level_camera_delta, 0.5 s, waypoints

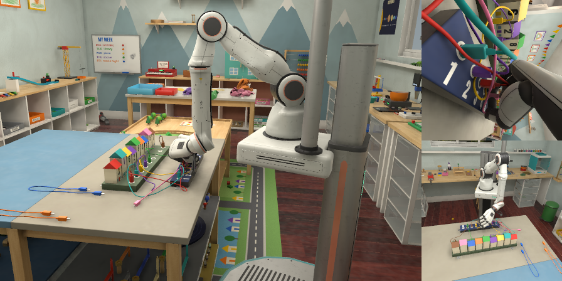R -93 543 1513, 25 62 74, -92 -9 38, 0, tips 22 51 153, 26 82 156, 9 61 98, -14 58 87, -31 56 77. Base. Camera 1338, 0 28 96, 100 -2 0

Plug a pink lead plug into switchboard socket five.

R501489502500501500511t503492502i499507501m500500508r500500506l501500507 B500500500
